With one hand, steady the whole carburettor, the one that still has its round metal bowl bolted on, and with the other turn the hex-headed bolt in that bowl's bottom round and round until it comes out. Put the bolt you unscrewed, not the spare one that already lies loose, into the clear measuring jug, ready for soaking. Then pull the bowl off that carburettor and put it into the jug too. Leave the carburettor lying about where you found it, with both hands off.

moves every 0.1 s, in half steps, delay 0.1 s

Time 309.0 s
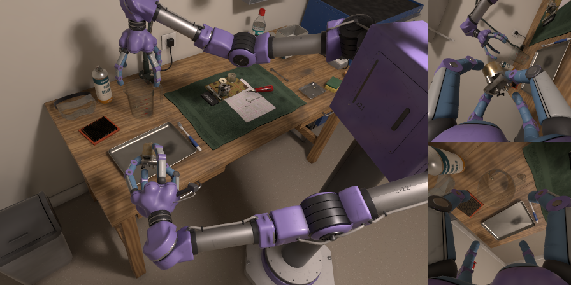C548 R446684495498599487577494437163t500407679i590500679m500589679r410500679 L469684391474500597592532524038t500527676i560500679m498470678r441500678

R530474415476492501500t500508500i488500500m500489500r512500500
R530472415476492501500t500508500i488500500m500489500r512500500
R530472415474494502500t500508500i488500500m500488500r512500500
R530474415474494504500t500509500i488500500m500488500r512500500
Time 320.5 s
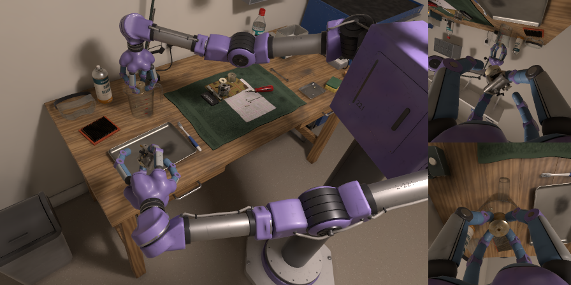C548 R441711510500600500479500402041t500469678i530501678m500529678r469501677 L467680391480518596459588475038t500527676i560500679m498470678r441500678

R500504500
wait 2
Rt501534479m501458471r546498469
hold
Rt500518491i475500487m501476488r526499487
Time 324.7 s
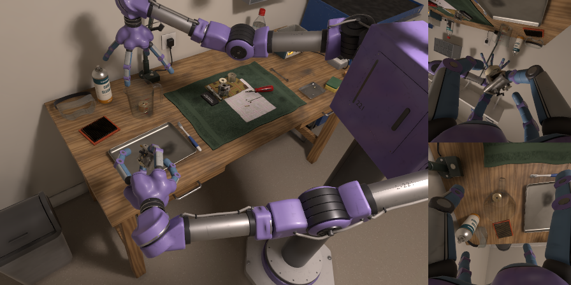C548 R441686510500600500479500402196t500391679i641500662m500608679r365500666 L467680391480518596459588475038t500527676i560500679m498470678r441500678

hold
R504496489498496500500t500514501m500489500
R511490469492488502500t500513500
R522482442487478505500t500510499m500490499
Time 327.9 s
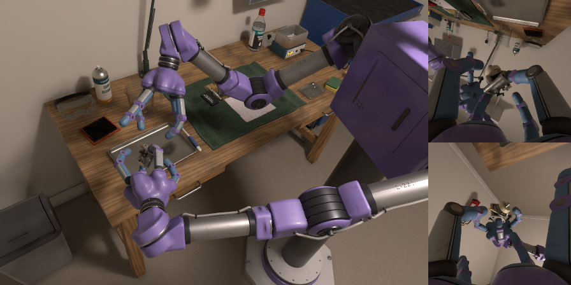C548 R472667407485574435587479455078t500451679i642500661m500549679r357500660 L467680391480518596459588475038t500527676i560500679m498470678r441500678

R498524480498494502500
R497536468497492503500i503500497
R497544460495492503500i503500497r497500497
R495544462
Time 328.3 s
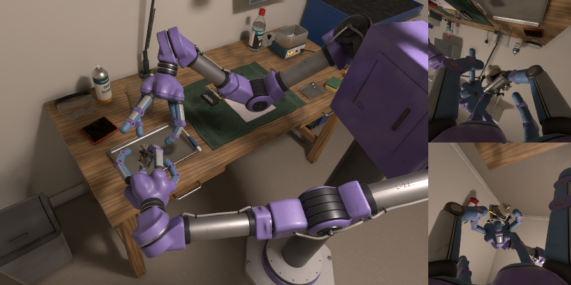C548 R471671403486573433589479459078t500451679i642500661m500549679r357500660 L467680391480518596459588475038t500527676i560500679m498470678r441500678

R495536468498498502500r497500497
R496526474i503500497
R498520480
R497514488i503500497r497500497
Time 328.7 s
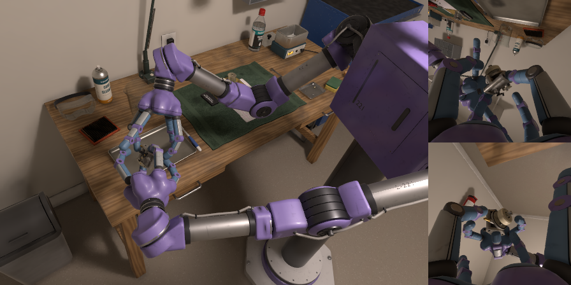C548 R470679396487572432590480462078t500451679i641500662m500549679r358500661 L467680391480518596459588475038t500527676i560500679m498470678r441500678

R498508492i503500497
hold
Ri503500497r497500497
Ri503500497
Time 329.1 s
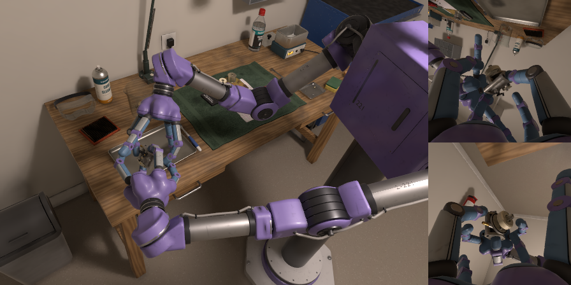C548 R470681394487572432590480462078t500451679i639500663m500549679r359500662 L467680391480518596459588475038t500527676i560500679m498470678r441500678

Ri503500497r497500497
Rr497500497
Rt500504500i509500492m500495500r493500494
R500498500i509500492
Rt500504500m500495500
R500498500t500504500m500495500
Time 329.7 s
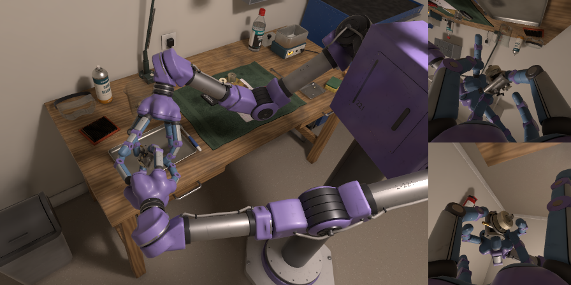C548 R470681394487572432590480461072t500454679i640500663m500545679r357500660 L467680391480518596459588475038t500527676i560500679m498470678r441500678

Rt500504500m500495500
Rt500504500m500495500
Rt500504500m500495500
Rt500504500m500495500
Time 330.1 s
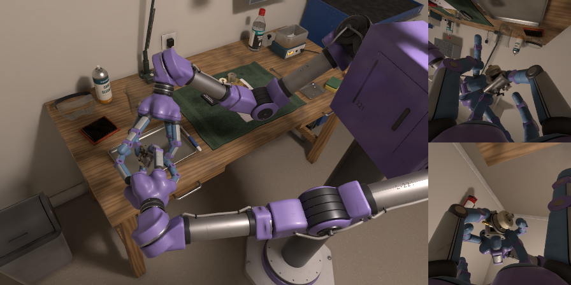C548 R470681394487572432590480461061t500459679i641500662m500540679r354500657 L467680391480518596459588475038t500527676i560500679m498470678r441500678

Rt500499500m500495500
Rm500495500
Rm500495500
Rm500495500
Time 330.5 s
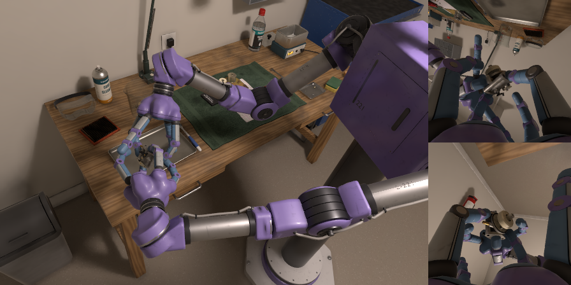C548 R470681394487572432590480461055t500459679i641500662m500534679r354500657 L467680391480518596459588475038t500527676i560500679m498470678r441500678

Rm500495500
Rm500494500
Rm500494500
R498500500m500493499
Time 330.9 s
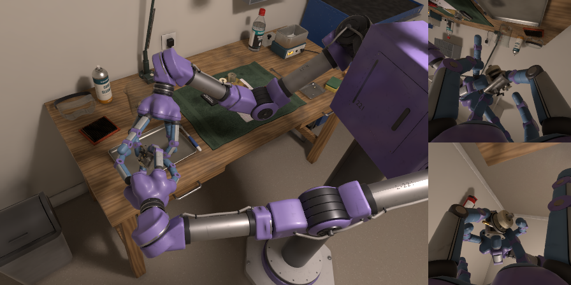C548 R470681394487572432590480461051t500458679i641500662m500529680r354500657 L467681391480518596459588475038t500527676i560500679m499470678r441500678

Rm500497499
Rt500509497i503500497m500485492r502500502
Rt500517493i499500500m500474485r506500505
Rt500522490i496500503m500466479r510500508
Ri495500504
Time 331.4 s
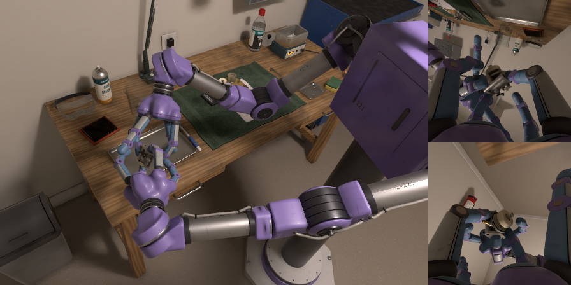C548 R470681394487572432590480462046t500462678i639500664m500527680r356500660 L467680391480518596459587474038t500527676i560500679m499470678r441500678

Rt500518492i496500503m500465478r508500506
Ri497500502r508500506
Rr508500505
Ri498500501r508500505
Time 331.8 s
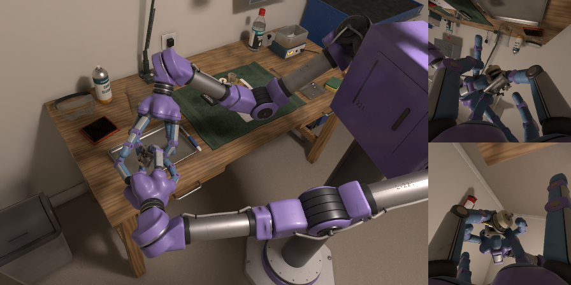C548 R470681394487572432590479462045t500463677i631500670m500527680r367500668 L467680391479518596458587475038t500527676i560500679m499470678r441500678

Ri497500502r507500504
Ri496500502r508500504
hold
Ri497500501m501465478r505500503
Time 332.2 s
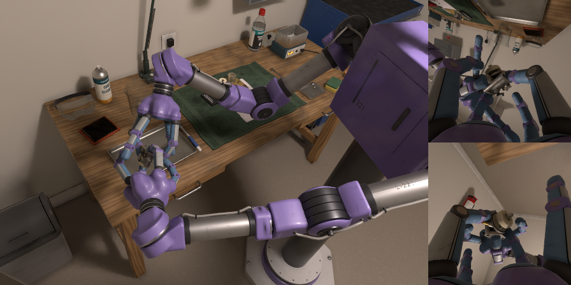C548 R470681394487572432590479462045t500463677i628500672m500527680r377500674 L467680391479518596458587475038t500527676i560500679m499470678r441500678

Ri496500502r505500502
Ri494500503
hold
Ri495500502r501500500
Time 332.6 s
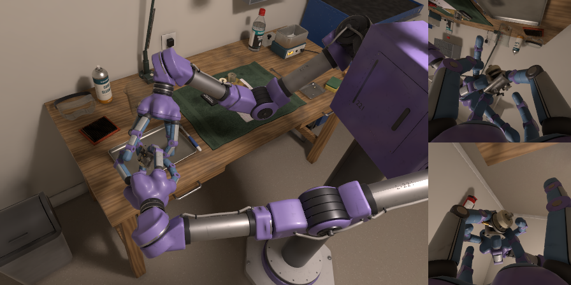C548 R470681394487572431590479462045t500463677i622500674m500527680r384500677 L467680391479518596458587475038t500527676i560500679m499470678r441500678

hold
Ri496500501
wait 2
Lt500485493m500530482
Lt500501500m500501500
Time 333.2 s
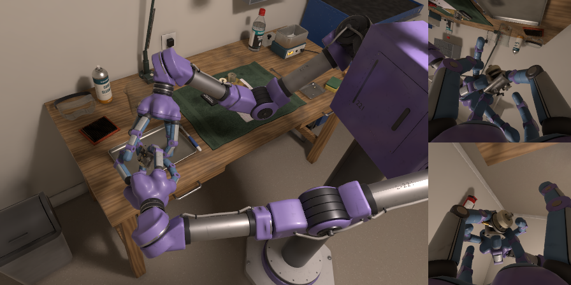C548 R470681394487572431590479462045t500463677i615500677m500527680r385500677 L467680391479518596458587475038t500527676i560500679m499470678r441500678

Lt500502500m500498500
Lt500504500m499496500
Lt500506500i524500503m499492500r477500503
Rm497465478 Lt500508501i550500499m500491500r454500500
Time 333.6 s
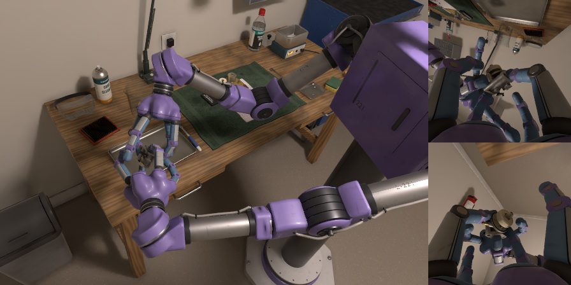C548 R470681394487572432590480462044t500463677i615500677m503527680r385500677 L467680391480518596459588475046t500533677i561500679m499467678r440500679

Lt500508502i555500494m500495501r446500495
Lt500503501i543500489r454500488
Lt500500501i528500487m501500500r469500488
Li526500484r476500486
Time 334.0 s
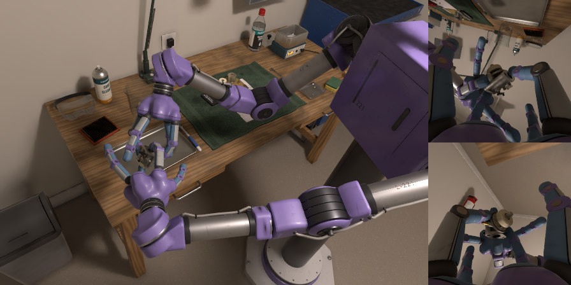C548 R470681394487572432590480461044t500463677i615500677m502526680r385500677 L467680391480518596459588475060t500540678i622500674m499460679r378500674

Lr482500488
Li512500491r487500490
hold
Lt500506500m500494500
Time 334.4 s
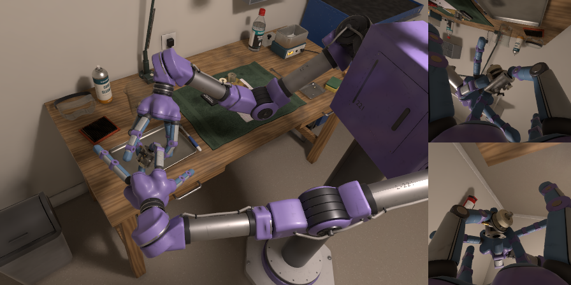C548 R470681394487572432590480461044t500463677i615500677m502526680r385500677 L467680391480518596459588475058t500539679i644500659m500461679r356500659

Lt500508500i501500498m500491500r497500497
Rm496465478 Lt500507500r496500496
Li502500498
Li505500496
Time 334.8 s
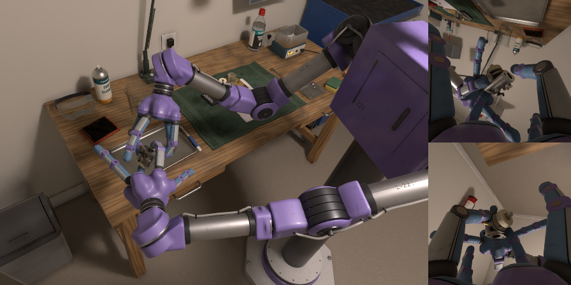C548 R470681394487572432590480461044t500463677i615500677m501526680r385500677 L467680391480518596459588475074t500547679i642500661m500453679r357500660

Li505500496
hold
Rm498468480
hold
hold
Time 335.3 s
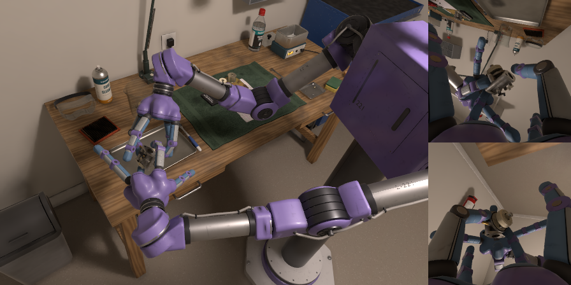C548 R470681394487572432590480461042t500462677i615500677m500524679r385500677 L467680391480518596459588475076t500548679i645500659m500452679r357500660

L505496478
L510490455
L517486430r495500496
L527482420
